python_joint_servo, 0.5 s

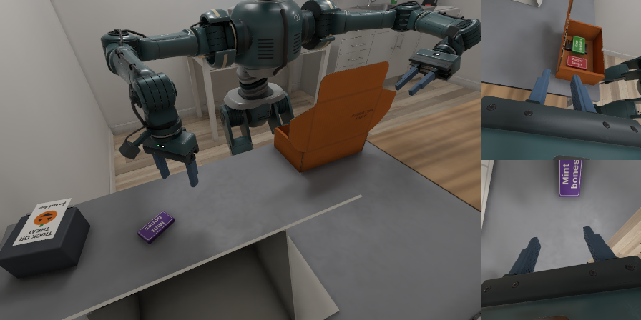R joints 110 71 -113 83 97 -87 58, 461 -480 114, -1 0 -100, -74 -68 0, 71. L joints 96 62 -95 89 145 -68 -75, 490 203 197, -1 -82 -57, -100 2 -1, 34. Torso joints 377. Base. Camera 903 -503 489, -72 30 -63, 42 91 -5
right.servo_j([1.920, 1.238, -1.968, 1.449, 1.695, -1.527, 1.014])
right.gripper.move(0.071)
left.servo_j([1.671, 1.075, -1.666, 1.546, 2.535, -1.193, -1.317])
left.gripper.move(0.034)
torso.move(0.377)
base.move(0.000, 0.000, 0.000)

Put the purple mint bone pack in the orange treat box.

right.servo_j([1.789, 1.103, -1.992, 0.976, 1.775, -1.446, 0.885])
left.servo_j([1.669, 1.076, -1.667, 1.547, 2.535, -1.191, -1.319])
torso.move(0.378)
